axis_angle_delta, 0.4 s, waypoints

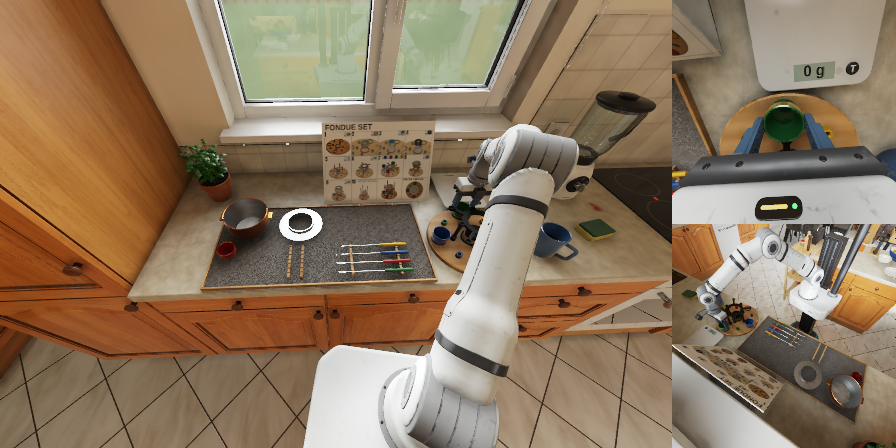R 692 -214 61, 0 0 -100, 17 -98 0, 57. Base. Camera 2 160 687, 65 9 -75, 13 -99 0

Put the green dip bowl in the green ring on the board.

position: 0.0 0.0 -0.8; rotation: -0.01 -0.97 0.22 0.1; gripper: 4.7
